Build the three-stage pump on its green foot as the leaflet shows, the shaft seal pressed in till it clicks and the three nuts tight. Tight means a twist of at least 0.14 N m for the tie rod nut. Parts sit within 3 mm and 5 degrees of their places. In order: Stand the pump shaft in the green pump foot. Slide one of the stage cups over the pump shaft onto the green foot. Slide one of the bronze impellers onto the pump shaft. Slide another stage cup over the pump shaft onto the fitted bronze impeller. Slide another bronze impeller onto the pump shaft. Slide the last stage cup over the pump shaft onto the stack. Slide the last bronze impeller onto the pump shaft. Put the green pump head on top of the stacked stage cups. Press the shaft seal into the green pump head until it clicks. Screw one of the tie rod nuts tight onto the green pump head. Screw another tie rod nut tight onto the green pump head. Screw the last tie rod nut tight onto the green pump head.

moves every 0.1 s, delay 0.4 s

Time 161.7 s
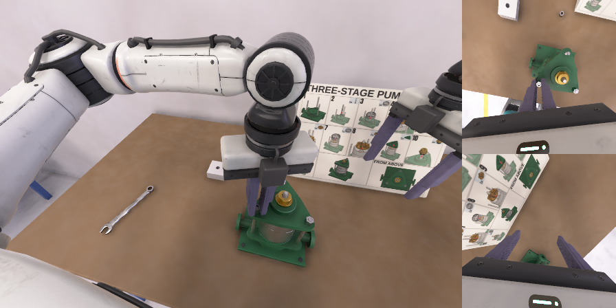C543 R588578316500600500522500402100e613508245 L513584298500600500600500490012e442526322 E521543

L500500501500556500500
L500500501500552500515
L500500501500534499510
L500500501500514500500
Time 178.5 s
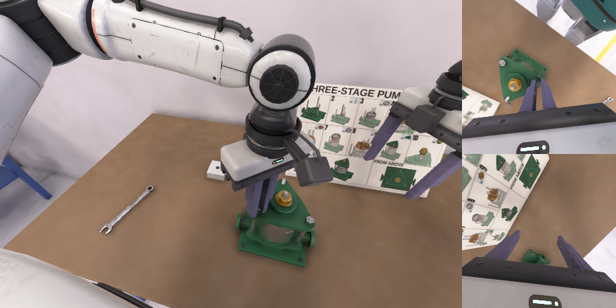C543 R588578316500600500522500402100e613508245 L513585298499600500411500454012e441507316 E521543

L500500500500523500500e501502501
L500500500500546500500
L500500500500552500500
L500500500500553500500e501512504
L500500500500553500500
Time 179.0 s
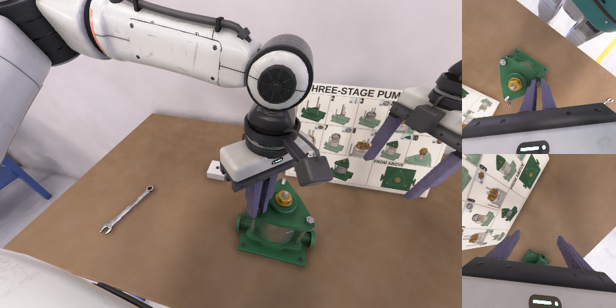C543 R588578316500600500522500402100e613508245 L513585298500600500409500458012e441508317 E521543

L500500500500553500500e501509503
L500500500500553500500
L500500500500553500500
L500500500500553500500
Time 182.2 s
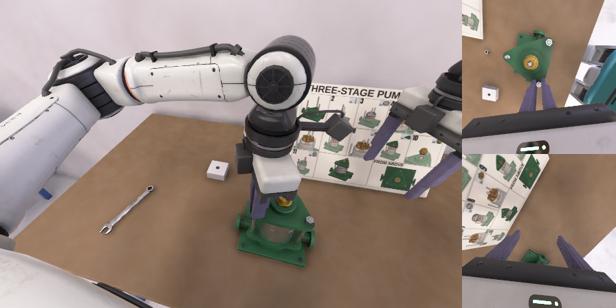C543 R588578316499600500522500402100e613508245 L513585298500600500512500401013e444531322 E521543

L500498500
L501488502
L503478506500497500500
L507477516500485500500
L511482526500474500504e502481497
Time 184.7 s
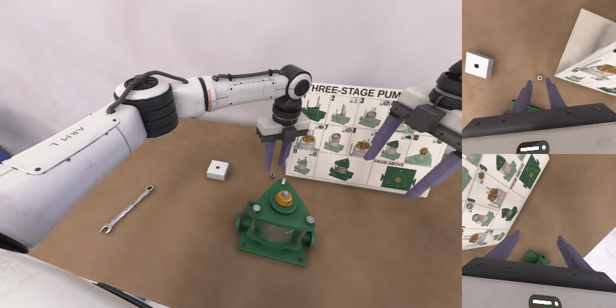C543 R588578316500600500522500402100e613508245 L535607350500600500597500525036e466538319 E521543

L502526501
L501522501e504508499
L500515500
L500508500
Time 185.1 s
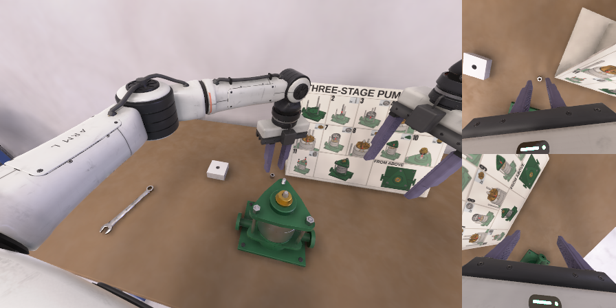C543 R588578316500600500522500402100e613508245 L535612350500600500597500524036e467541319 E521543

hold
hold
L500500500500500500464
L500500500
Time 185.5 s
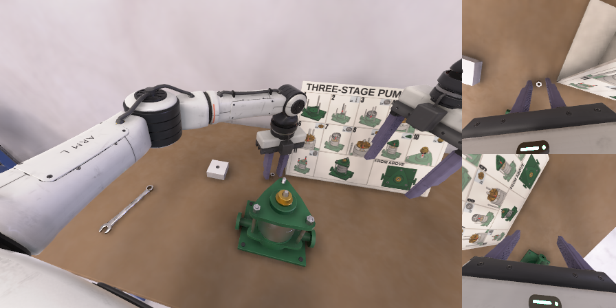C543 R588578316500600500522500402100e612508245 L535619350500600500597500524036e467543318 E521543

hold
hold
hold
hold
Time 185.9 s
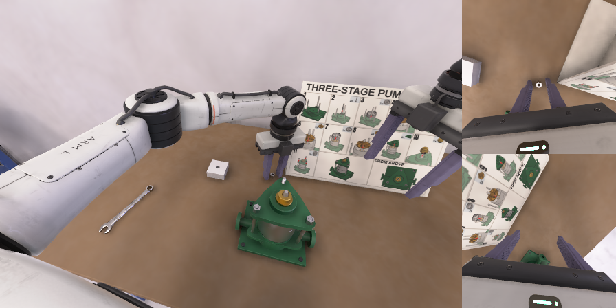C543 R588578316500600500522500402100e612508245 L535619350500600500597500524023e467544318 E521543

L500498500
L500489500
L500479500
L500477500
L500481500
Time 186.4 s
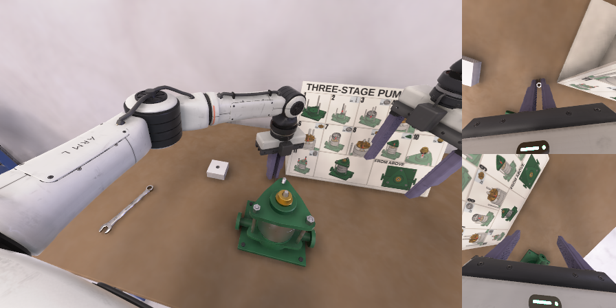C543 R588578316500600500522500402100e612508245 L535619350500600500597500524012e467543318 E521543

L500489500
hold
hold
hold
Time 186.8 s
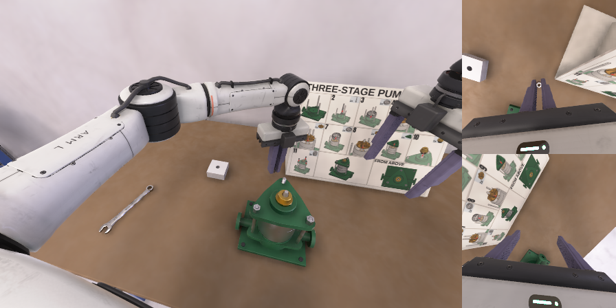C543 R588578316500600500522500402100e612508245 L535610350501600500597499524012e467539319 E521543

L500496496500489500500
L499491492500476500500
L498487490500466500500e492489502
L499485488500459500500
L499484486499456501500
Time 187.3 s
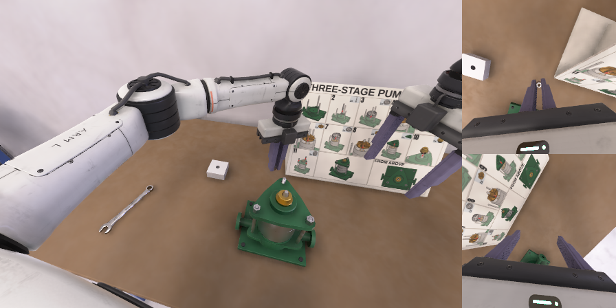C543 R588578316500600500522500402100e612508245 L535609350500600500596500527012e466539319 E521543

L498484486499456501500
L498484486500456500500
L498483486500456500500e495490501
L498483486499456500500e496487500
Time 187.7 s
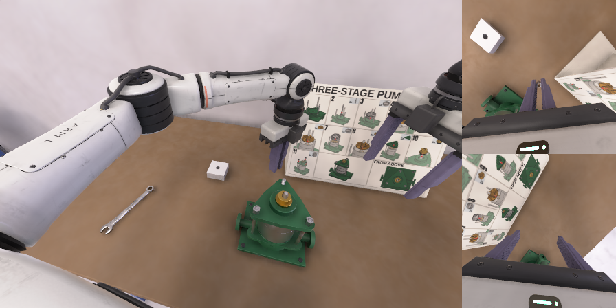C543 R588579316500600500522500402100e613508245 L535604345501600501568499573012e463535320 E521543

L498484486499455500500e498489500
L498484487499455500500e497491500
L499484486499456500500e497489499
L498484486499456500500e498489499
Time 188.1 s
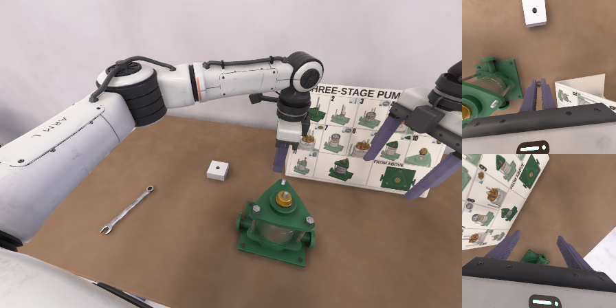C543 R588579316499600500522500402100e613508245 L534596339500600501507499600012e461531320 E521543

L498484486499456501500e498488498
L498484487500455500500
L499485486500455500500
L499486486499456500500
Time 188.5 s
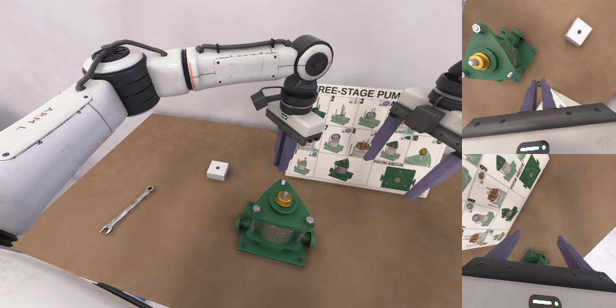C543 R588578316500600500522500402100e613508245 L533589333500600500442500581012e459526320 E521543

L498488486499456500500
L498491486500456500500e497488498
L499493486500456500500e498487497
L499495487499456500500
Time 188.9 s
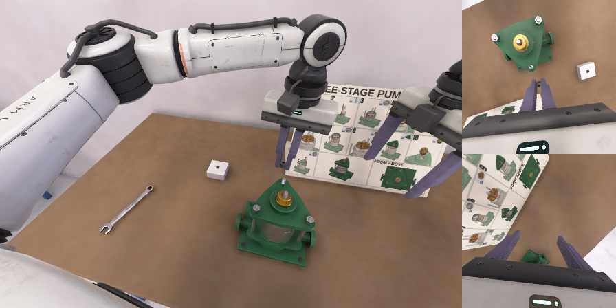C543 R588578316499600500522500402100e613508245 L533582327500600500403500526012e458521319 E521543

L499497487499459500500
L499498490500467500500
L499499492500476500500
L499500496500487500500
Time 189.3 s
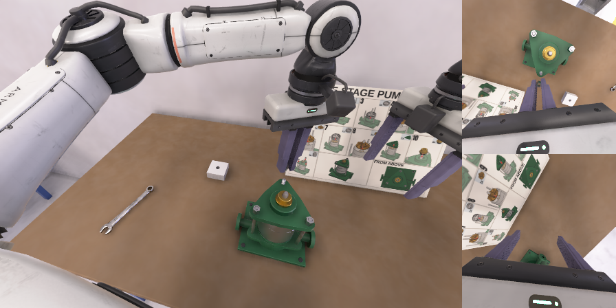C543 R588578316500600500522500402100e613508245 L532578320500600500409500459012e457516318 E521543

L499500499500496500500
L500500501
hold
L500501500
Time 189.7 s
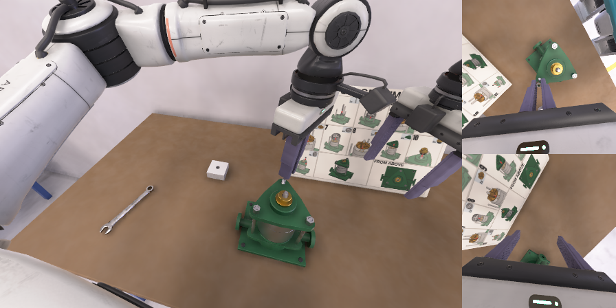C543 R588578316499600500522500402100e613508245 L531577316500600500436500423012e456515318 E521543

L500506500
L500510500
L500511500
L500509500
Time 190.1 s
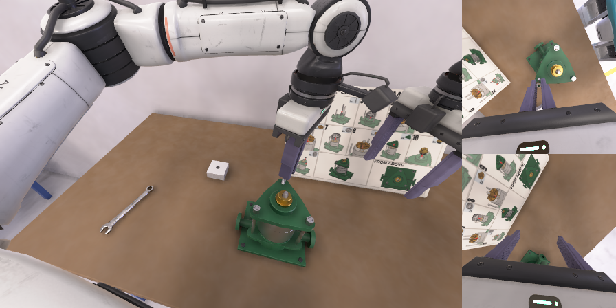C543 R588578316500600500522500402100e613508245 L531577316500600500437500422012e456515318 E521543

L500508500
L500508500e499499500
L500505501e499499500
L500501500
